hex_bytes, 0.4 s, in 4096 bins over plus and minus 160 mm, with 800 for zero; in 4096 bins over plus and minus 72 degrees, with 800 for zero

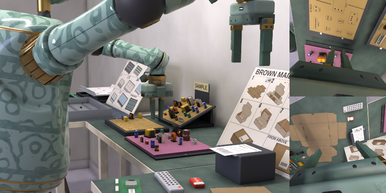R 228 51 938, 0 100 0, -28 0 96, 110. L 44 298 1575, 0 100 0, 93 0 37, 20. Base. Camera 374, 0 14 99, 100 0 0

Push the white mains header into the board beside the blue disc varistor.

8008008008008008000003AA8E07F97F88047FED27800800800
